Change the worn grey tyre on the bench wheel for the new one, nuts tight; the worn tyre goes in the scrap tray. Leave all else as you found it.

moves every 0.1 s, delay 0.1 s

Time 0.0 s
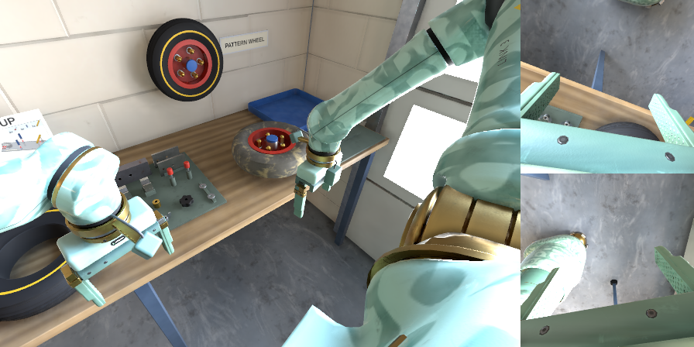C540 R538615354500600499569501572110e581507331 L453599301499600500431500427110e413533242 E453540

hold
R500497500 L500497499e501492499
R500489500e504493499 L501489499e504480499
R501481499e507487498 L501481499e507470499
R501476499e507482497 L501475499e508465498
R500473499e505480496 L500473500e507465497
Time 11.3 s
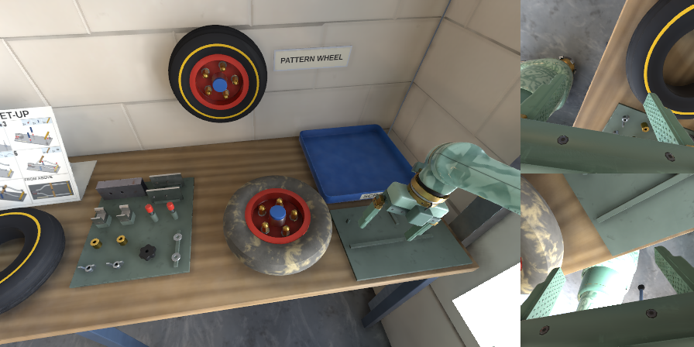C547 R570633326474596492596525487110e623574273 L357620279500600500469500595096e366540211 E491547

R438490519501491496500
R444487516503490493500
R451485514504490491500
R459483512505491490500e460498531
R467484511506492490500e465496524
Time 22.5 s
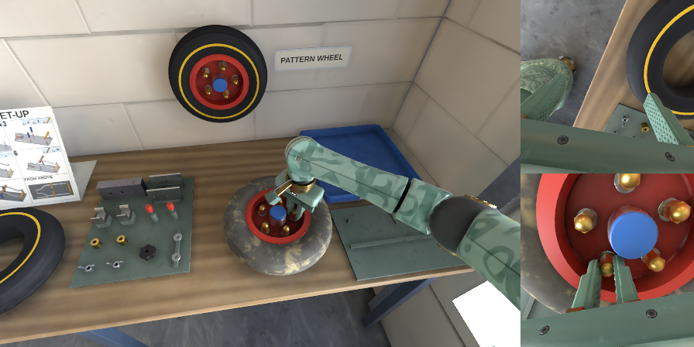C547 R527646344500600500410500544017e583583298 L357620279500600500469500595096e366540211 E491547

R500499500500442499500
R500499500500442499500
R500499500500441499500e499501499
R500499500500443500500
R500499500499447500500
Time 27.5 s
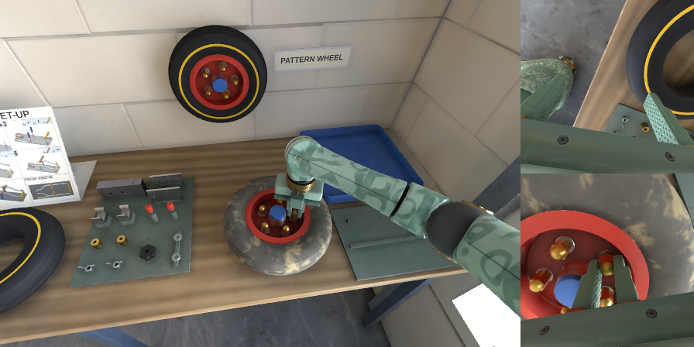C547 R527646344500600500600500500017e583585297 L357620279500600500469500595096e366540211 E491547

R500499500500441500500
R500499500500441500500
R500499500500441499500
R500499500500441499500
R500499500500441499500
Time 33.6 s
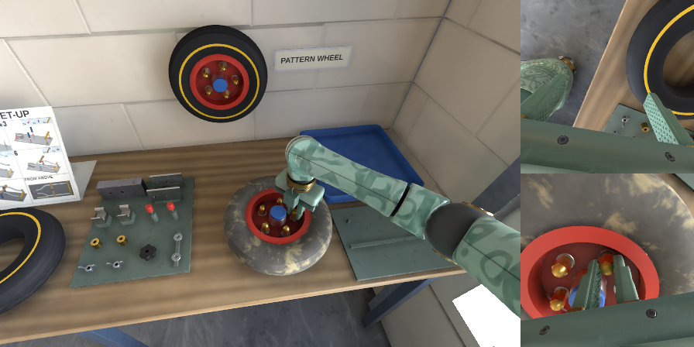C547 R527645344500600500590500456017e582586296 L357620279500600500469500595096e366540211 E491547

R500499500500441500500
R500499500500441500500
R500499500500441499500
R500499500500441499500
R500499500500442500500
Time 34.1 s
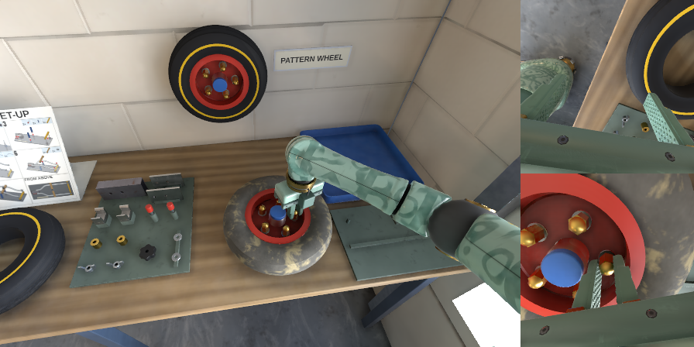C547 R527645344500600500571500570017e583584297 L357620279500600500469500595096e366540211 E491547

R500499500500441500500
R500499500500441499500
R500499500500441499500
R500499500500441500500e499502499
R500499499500441500500
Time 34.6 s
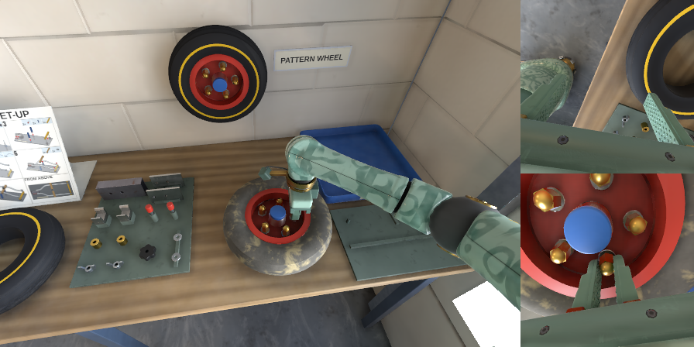C547 R527645344500600500467500595017e583584297 L357620279500600500469500595096e366540211 E491547

R500499499500442499500
R500499499500442499500
R500499499500441500500
R500499499499441500500
R500499499499441499500
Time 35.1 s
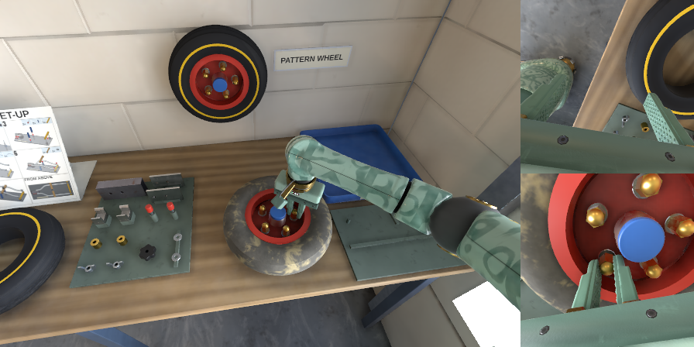C547 R527645344500600500401500512017e583583298 L357620279500600500469500595096e366540211 E491547

R500499499500441499500
R500499499500442500500
R500499499499443500500
R500499499500447499500
R500499499500461500500
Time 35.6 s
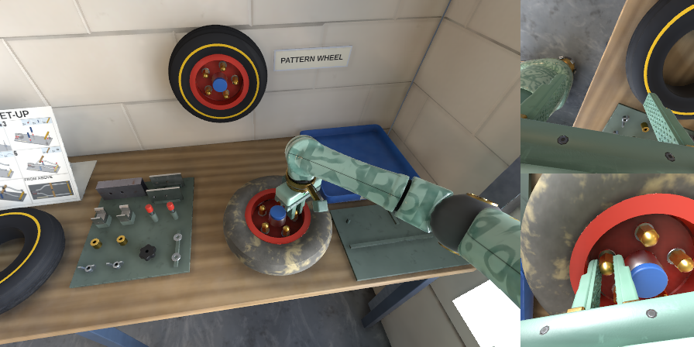C547 R527645344500600500435500424017e583583298 L357620279500600500469500595096e366540211 E491547

R500499499500482500500
hold
hold
R501499499500500500510
R501499499500500500507
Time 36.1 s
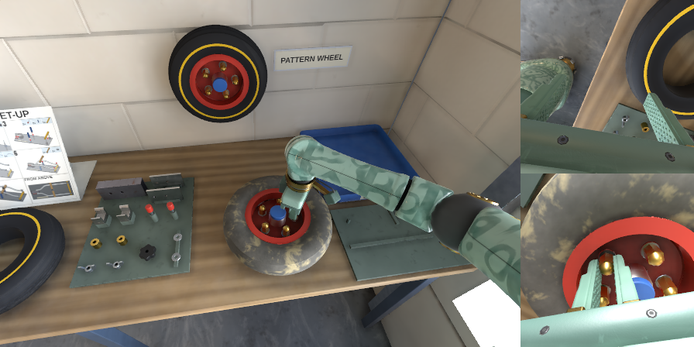C547 R527645344500600500456500410025e584583298 L357620279500600500469500595096e366540211 E491547

hold
R500500500
R500500500500503500500
R500500500500521500500
R500500500500541500500
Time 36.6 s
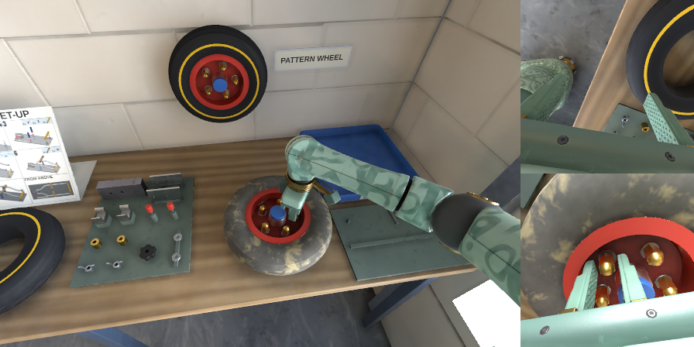C547 R527645344500600500444500417024e584583298 L357620279500600500469500595096e366540211 E491547

R500499500500552500500
R500499500500556500500
R500500499500558500500
R500500499500559500500
R501500500501559500500
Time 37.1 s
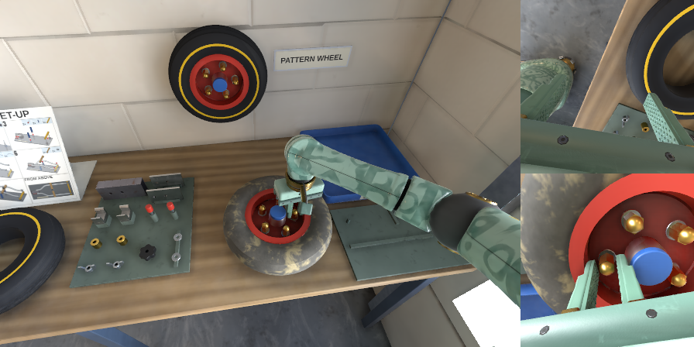C547 R527645344500600499400500508024e583583298 L357620279500600500469500595096e366540211 E491547

R501499500501559500500e499504497
R500499500500558501500
R500500500500558500500
R500500500500559500500
R500499500501559500500
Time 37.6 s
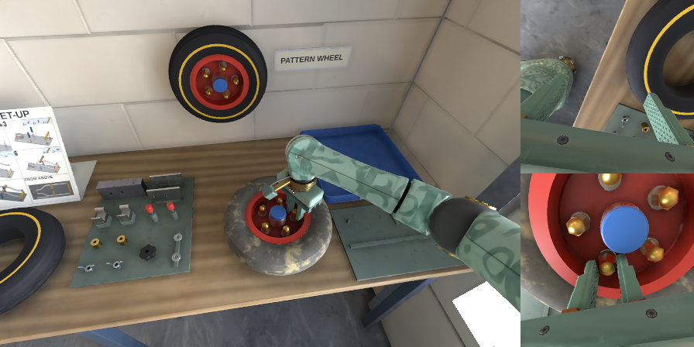C547 R527645344500600500464500593024e583584297 L357620279500600500469500595096e366540211 E491547

R500500499501558500500
R500500499500558500500
R500500500500559501500
R500499500500559500500
R500499499500559500500
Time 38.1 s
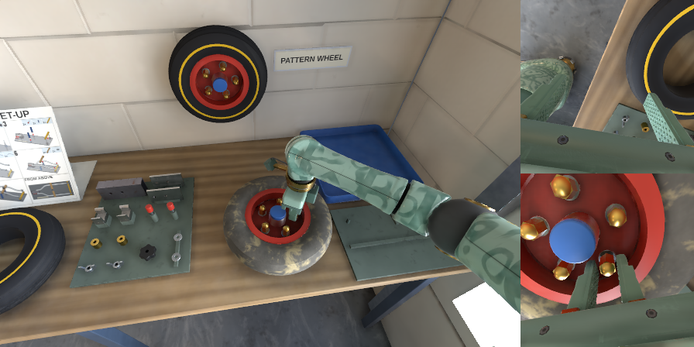C547 R527645344500600500568500573024e583585297 L357620279500600500469500595096e366540211 E491547

R500499500500558500500
R501500500500559500500
R500500500501559500500
R500500499501558501500
R500499499501558501500
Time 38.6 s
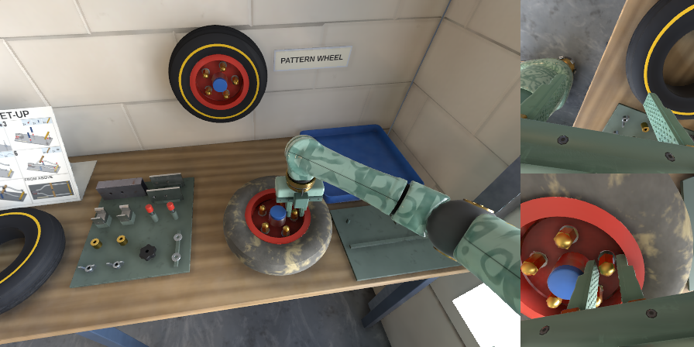C547 R527645344500600500598500482023e583585296 L357620279500600500469500595096e366540211 E491547

R500499500500555500500
R500500500500548500500
R500500500500529500500
R501500500500510500489
hold
